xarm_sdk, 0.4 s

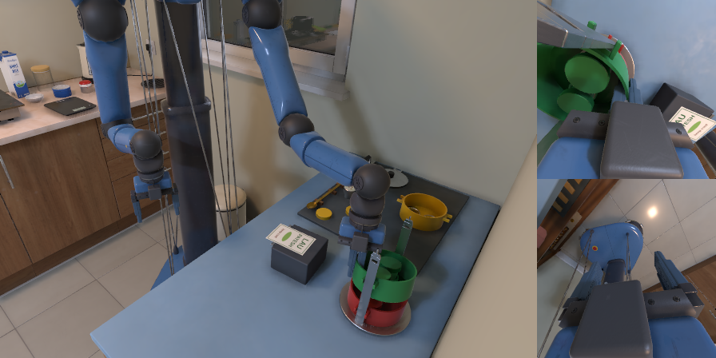R 272 -169 79, 0 0 -100, 0 -100 0, 94. L 682 229 106, 17 -11 -98, -66 -75 -3, 7. Base. Camera 1140 -186 716, -78 32 -53, 37 93 3
right.set_servo_cartesian([271.8, -169.4, 78.5, 180.0, 0.1, 0.0])
right.set_gripper_position(850)
left.set_servo_cartesian([682.1, 228.8, 105.6, -178.5, -11.7, -41.4])
left.set_gripper_position(62)
base.move(0.0, 0.0, 0.0)

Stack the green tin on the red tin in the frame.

right.set_servo_cartesian([270.3, -169.8, 78.8, 180.0, -0.1, 0.0])
left.set_servo_cartesian([681.9, 229.6, 96.5, -178.1, -12.0, -42.0])
left.set_gripper_position(2)
base.move(-0.4, 0.0, 0.0)
